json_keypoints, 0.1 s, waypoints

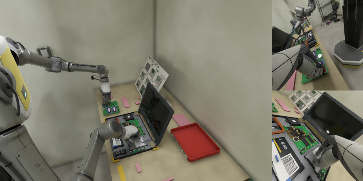R 518 -149 879, 10 2 -100, 98 18 10, 4, tips 16 36 134, 17 66 136, 7 47 80, -11 43 71. L 527 303 888, -12 3 -99, 16 99 1, 5, tips 16 -36 134, 17 -66 136, 7 -47 80, -10 -43 71. Base. Camera 249 -741 1602, 40 76 -52, 86 -50 -6
{"right": {"points": [506.6, -151.2, 998.0, 506.2, -151.1, 877.3, 530.2, -146.9, 879.7], "thumb": [16.1, 35.9, 134.4], "index": [17.0, 65.9, 135.5], "middle": [7.1, 47.2, 80.4], "ring": [-11.0, 43.5, 71.5]}, "left": {"points": [542.2, 298.8, 1007.2, 529.3, 314.9, 888.3, 525.5, 290.4, 888.0], "thumb": [16.1, -35.6, 134.3], "index": [16.5, -66.1, 136.0], "middle": [7.0, -47.3, 79.5], "ring": [-10.5, -43.2, 71.1]}, "base": [0.0, 0.0, 0.000]}

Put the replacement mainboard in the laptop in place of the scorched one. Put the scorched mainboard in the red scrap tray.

{"right": {"points": [504.8, -150.7, 988.0, 499.8, -151.8, 866.9, 532.9, -145.8, 870.2], "thumb": [15.1, 27.3, 136.3], "index": [16.8, 66.2, 135.8], "middle": [7.1, 47.2, 80.5], "ring": [-11.0, 43.5, 71.6]}, "left": {"points": [539.4, 282.1, 1021.2, 526.6, 298.0, 902.3, 522.5, 273.6, 902.1], "thumb": [16.2, -34.6, 134.1], "index": [16.6, -66.6, 135.2], "middle": [7.0, -46.8, 79.7], "ring": [-10.3, -42.9, 70.4]}, "base": [0.0, -0.1, -0.001]}
